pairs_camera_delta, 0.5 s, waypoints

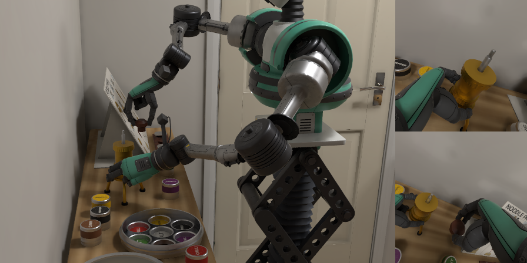R -168 -31 1552, -1 95 30, -99 -5 10, 29, tips 15 23 124, 25 68 126, 6 67 125, -10 43 56, -22 42 51. L -209 118 1498, -39 34 86, 87 -17 46, 58, tips 15 -12 124, 24 -83 126, 6 -88 125, -10 -43 56, -22 -41 51. Base. Camera 633, 2 -96 -30

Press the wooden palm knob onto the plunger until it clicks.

R: position x=-37 y=-18 z=-100 rotation rx=+0.0 ry=-16.9 rz=-5.1 grip=-14 thumb thumb_x=+4 thumb_y=+34 thumb_z=-13 index index_x=-3 index_y=-20 index_z=-7 middle middle_x=+0 middle_y=-14 middle_z=-6 ring ring_x=+0 ring_y=-1 ring_z=+1 little little_x=+1 little_y=-1 little_z=+1 | L: position x=+0 y=+0 z=+0 rotation rx=+0.2 ry=+0.1 rz=-0.1 grip=-14 thumb thumb_x=+3 thumb_y=-32 thumb_z=-7 index index_x=-2 index_y=+15 index_z=-2 middle middle_x=+0 middle_y=+17 middle_z=-3 ring ring_x=+0 ring_y=+0 ring_z=+0 little little_x=+1 little_y=+0 little_z=+0 | base forward=+0 left=+0 turn_left=+0.0
